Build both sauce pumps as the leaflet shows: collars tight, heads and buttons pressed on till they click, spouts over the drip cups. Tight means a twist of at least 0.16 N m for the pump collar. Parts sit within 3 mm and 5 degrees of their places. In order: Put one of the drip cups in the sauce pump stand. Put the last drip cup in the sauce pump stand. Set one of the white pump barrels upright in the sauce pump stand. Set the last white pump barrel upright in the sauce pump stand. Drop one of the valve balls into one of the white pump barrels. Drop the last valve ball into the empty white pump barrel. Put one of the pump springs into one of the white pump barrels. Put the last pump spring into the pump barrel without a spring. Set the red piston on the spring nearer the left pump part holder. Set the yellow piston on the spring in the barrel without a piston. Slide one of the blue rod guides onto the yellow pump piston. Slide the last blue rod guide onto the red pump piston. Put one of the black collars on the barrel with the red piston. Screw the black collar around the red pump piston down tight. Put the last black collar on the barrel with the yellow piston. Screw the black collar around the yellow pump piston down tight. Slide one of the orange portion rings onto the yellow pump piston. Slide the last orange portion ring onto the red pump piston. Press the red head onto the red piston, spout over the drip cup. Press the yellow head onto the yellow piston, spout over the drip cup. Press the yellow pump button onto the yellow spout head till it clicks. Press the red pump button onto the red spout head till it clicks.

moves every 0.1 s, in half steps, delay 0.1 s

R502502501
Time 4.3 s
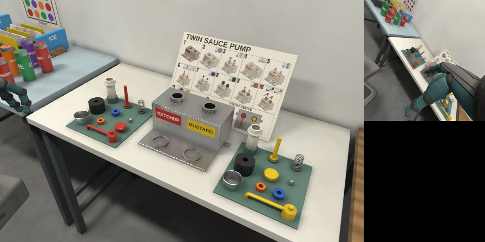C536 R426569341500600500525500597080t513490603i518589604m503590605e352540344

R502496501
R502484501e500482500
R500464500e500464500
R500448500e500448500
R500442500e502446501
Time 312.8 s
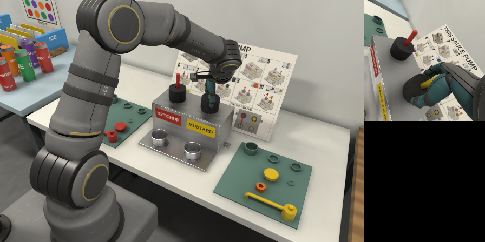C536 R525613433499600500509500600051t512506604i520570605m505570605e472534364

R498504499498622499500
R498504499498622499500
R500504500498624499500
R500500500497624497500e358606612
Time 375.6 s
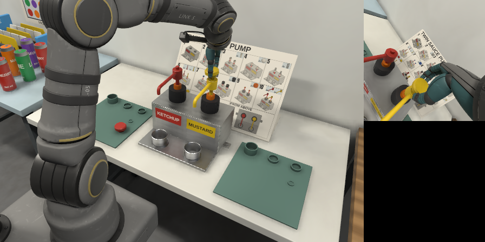C536 R524588432499600501525499597036t513514604i520563605m505563604e464528353

R501496498
R501482498t500513498i500494499m500495500
R501468498
R500464500
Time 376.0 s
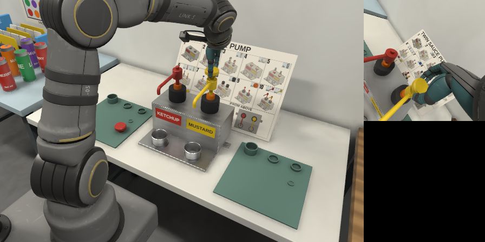C536 R524587432499600501525500597036t513514604i520563605m505563605e464528353

R500474500
hold
hold
hold
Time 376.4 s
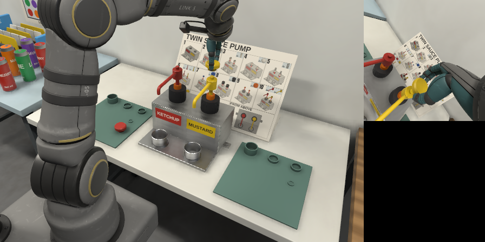C536 R524582432499600501525500597036t512514604i520563605m505563605e463527352

R501510498
R501518498
R501526498
R501528498501500498500
R501524498
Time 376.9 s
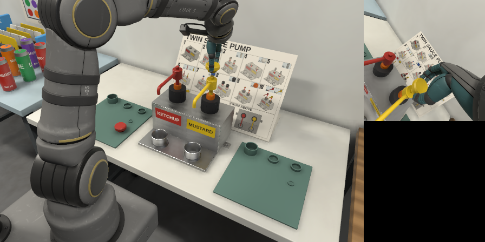C536 R524584431499600501525499597036t512514604i520563605m505563605e464527352

R501520498
R500516500
R502516501
hold
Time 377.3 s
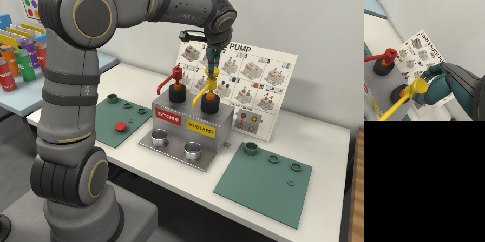C536 R524587431500600501525499597036t512514604i520563605m505563605e464527352

hold
Rt502513498
hold
hold
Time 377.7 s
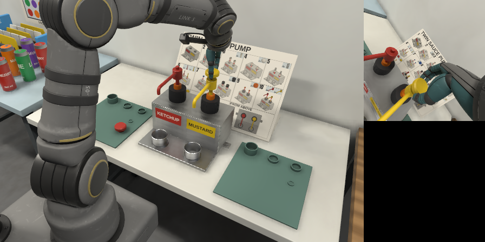C536 R524588431500600501525499597036t512514604i520563605m505563605e464528353

R503504503t502518496i499491498m499491497
R505504507t502519496i499490498
R506504511t502520495m500490497
R506504511i499490498
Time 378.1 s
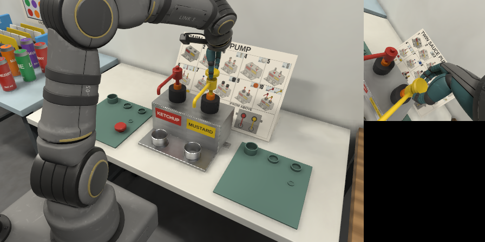C536 R525588432500600501525499597035t513515604i520563605m505562605e464528353

R503506508
R502510504
R500514500
R500514500
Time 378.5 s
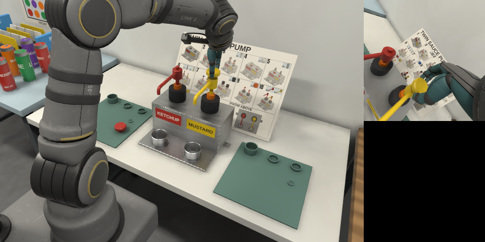C536 R525589433500600501525499597035t513515604i520563605m505562605e465528355

R500514500
R500516500
R500518500
hold
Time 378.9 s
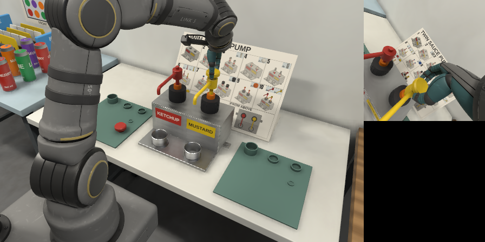C536 R525590433500600502525498597035t513515604i520562605m505562605e465528355

R502510501
R502504501
R502500501
R500498500
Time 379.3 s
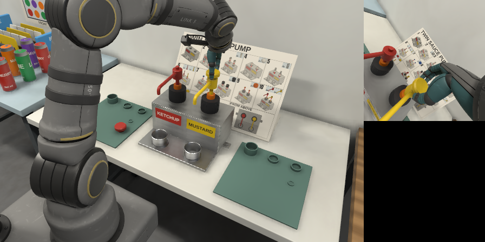C536 R525590433500600502525499597035t513515604i520562605m505562605e465528355

R500498500
hold
hold
hold
R504502501497500500500
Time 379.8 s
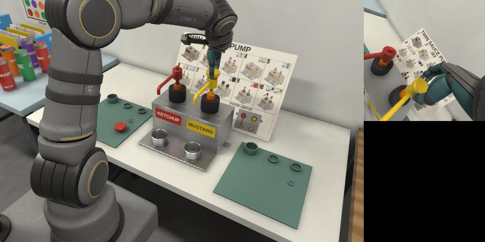C536 R525589433500600501525499597035t513515604i520562605m505562605e465528355

R506502502495500503500
R506502505493500505500
R506502508495500503500
hold
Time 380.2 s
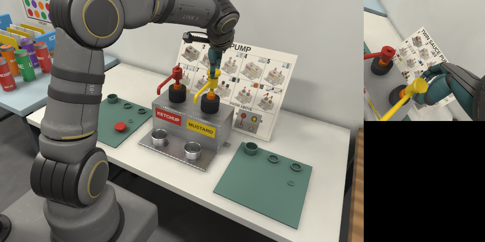C536 R526589434498600498525502597035t513515604i520562605m505562605e465529357

hold
R498504496503500500500
R497504492504500498500
R497504492
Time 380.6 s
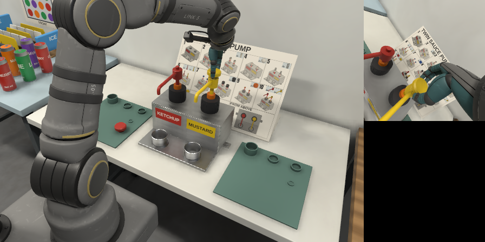C536 R526590434498600498525502597035t513515604i520562605m505562605e466530358

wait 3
Rt501510499i499495500m500495499
Rt499500500i500499500m500499500
Rt500499500i500501500m500501500
Rt500499500i500502500m500502500
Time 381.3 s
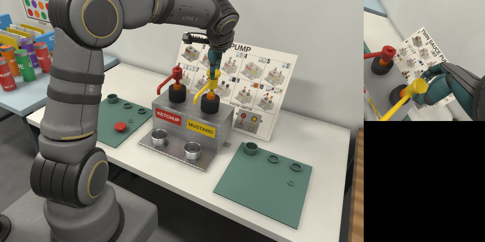C536 R526590433499600499525501597037t513513604i520563605m506563605e465529356

Rt500499500i500503500m500503500
Rt500498500i500503500m500503500
Rt500493500i500508500m500508500
Rt500488500i500513500m500513500
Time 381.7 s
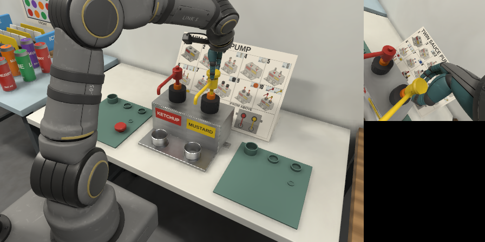C536 R526590433499600499525501597043t513511604i520566605m506566605e465529356

Rt500486500i500514500m500515500
Ri500510500
Rt500495500
hold
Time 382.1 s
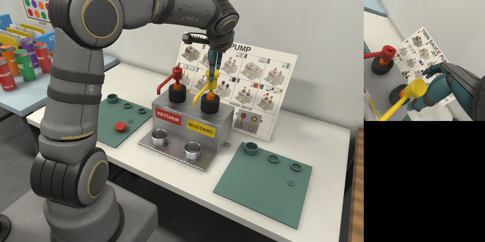C536 R526590433499600499525501597073t513496604i521582605m506582605e465529356

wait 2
R497502495501500498500t500506500i499495500m500495500
R492502491503500497500t500510500i499490500
Rt500504500i500496500m500495500
Rt500504500i500496500m500495500
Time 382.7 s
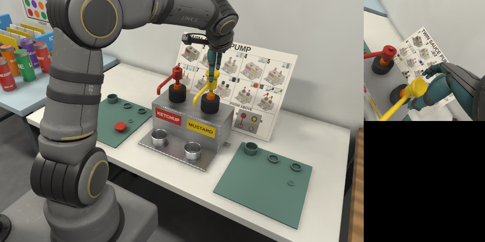C536 R525590433500600500525500597064t513501605i520577606m506579605e465528355

Rt500501500i500501500m500499500
Rt500505500i500498500m500499500
Rt500501500i500499500m500498500
Rt500503500
Rt500501500
Rt500504500i500496500m500495500
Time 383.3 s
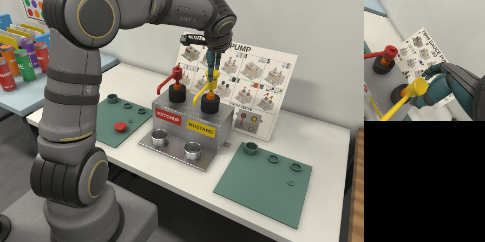C536 R525590432500600500525500597055t513506605i520574606m506574605e464528354

Rt500504500m500495500
Rt500504500i500496500m500495500
Rt500504500i500496500m500495500
Rt500504500i500496500m500495500
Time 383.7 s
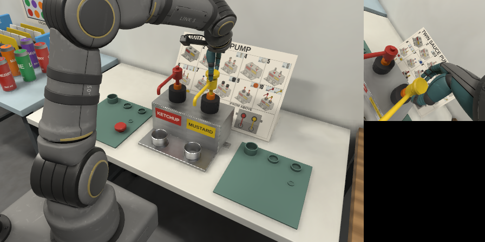C536 R525590432500600500525500597046t513510605i520570606m505568605e464528354

Rt500504500i500496500m500495500
Rt500504500i500495500m500495500
Rt500499500i500495500m500499500
Ri500494500
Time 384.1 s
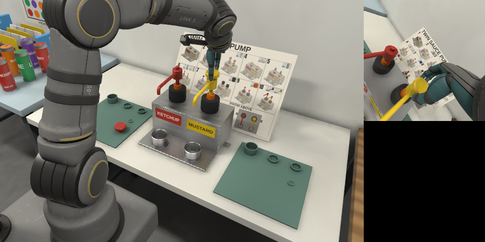C536 R525590432500600500525500597038t513513605i520565606m505564606e464528354

Rt500504499i500498499m500498499
Rt501513498i500496499m500494498
Rt501520497i499494499m500491498
R500502500t501517497i499493499
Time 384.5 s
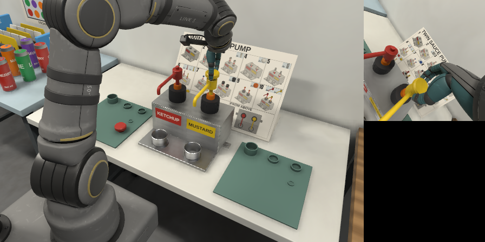C536 R525590432500600500525500597036t513514604i520563605m506563605e464528354

Rt501517497i499491499m499491498
Ri499490498
Rt501518496m500490497
hold
Rt501519496
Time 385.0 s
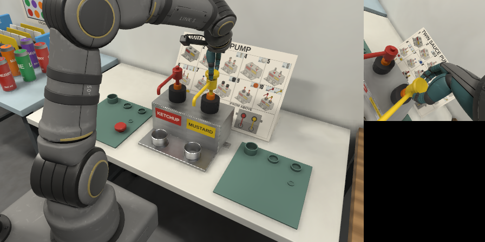C536 R525590432500600500525500597035t513515605i520563605m505562605e464528354

hold
R502502501t501520495
R506502505496502505500
R511502509492502509500
R512502513491502511500
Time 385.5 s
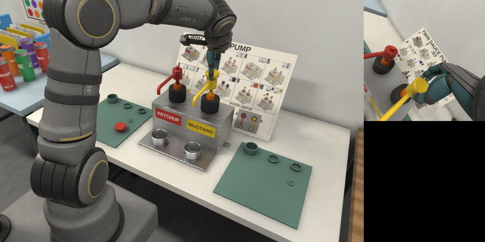C536 R525590432500600500525500597035t513515604i520563605m506562605e464528355

R509502511
R505502507497500503500
hold
R498504496501500498500
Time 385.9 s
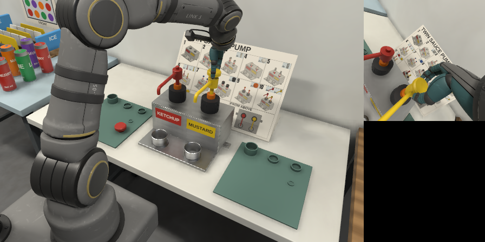C536 R526590434495600496526505596035t513515604i520563605m506562605e467530359

R497506492503500497500
hold
hold
R500504500
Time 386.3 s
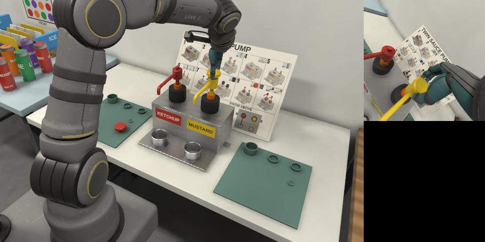C536 R526590433496600497526504597035t513515604i520563605m506562605e466530358

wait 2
Rt501510499i500495500m500495499
Rt501500500i500499500m500499500
Rt500499500i500501500m500501500
Rt500499500i500502500m500502500
Rt500499500i500503500m500503500
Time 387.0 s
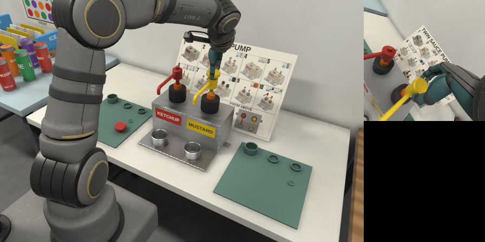C536 R526590433496600497526504597038t513512605i520563606m506563605e466530357

Rt500498500i500503500m500503500
Rt499493500i500508500m500508500
Rt499488500i500512500m500513500
Rt500486500i500515500m500515500
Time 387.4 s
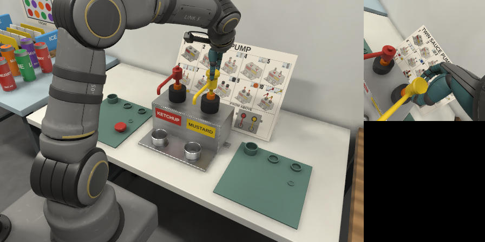C536 R526590433496600497526504597045t513510605i520568606m506567605e466530358

Rt500490500
hold
hold
hold
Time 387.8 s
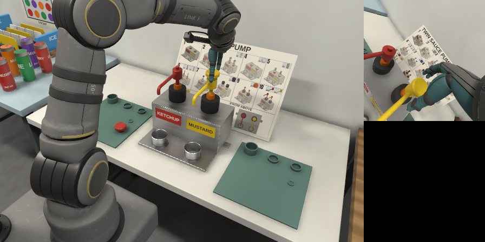C536 R526590433496600497526504597074t513496605i520583606m506582605e466530358

hold
R495500496505500497500t500505500i500495500m500495500
R492500493509500492500t500510500i500490500
Rm500495500
R497500497t500503500i500497500m500495500
Rt500499500i500501500m500499500
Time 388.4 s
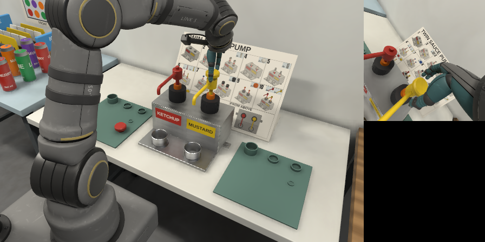C536 R525590432499600501526499597059t513504605i520574606m506577605e465528354

Rt500504500i499498500m500497500
R500502500t500501500i500499500
Rt500502500
Rm500498500
Rt500503500i500497500m500495500
hold
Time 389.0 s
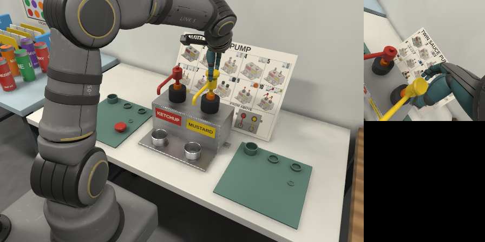C536 R525590432500600501526499597054t513506605i520573606m506573605e464528354

Rt500503500i500497500m500495500
Rt500503500i500496500m500495500
Rt500503500i500496500m500495500
Rt500504500i500496500m500495500
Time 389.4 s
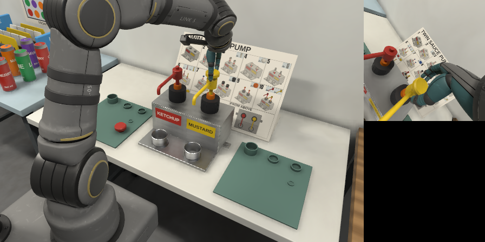C536 R525590432500600501526499597046t513509605i520569606m506567605e464528354

Ri500495500m500495500
Rt500504500i500494500m500495500
Rt500499500i500494500m499500500
Ri500494500m500501500
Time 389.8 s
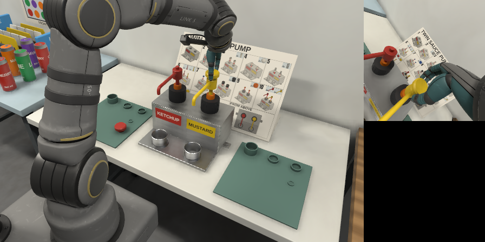C536 R525590432500600501526499597038t513512605i520563606m506562606e464528354

Rt500505499i500497499m500497499
Rt501515498i499495499m500493498
Rt501517497i499494498m500492498
hold
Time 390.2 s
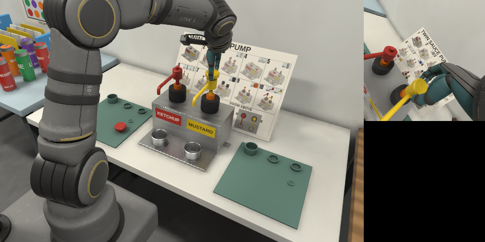C536 R525590432500600501526499597037t513512605i520561606m505561605e464528354

Rt501516497i499492498m500492498
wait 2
R506502505495500503500t501516497i499491498
R509502511492498506500t501517497
R512502513491498508500m499491497
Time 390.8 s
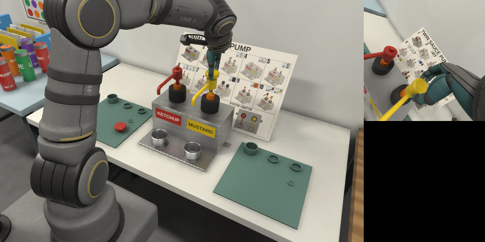C536 R525590433499600500526500597035t513513604i520561605m506561605e465528355

R508502512492500506500t501518497
hold
R500504503i499490498
R498504496501500498500t501519496
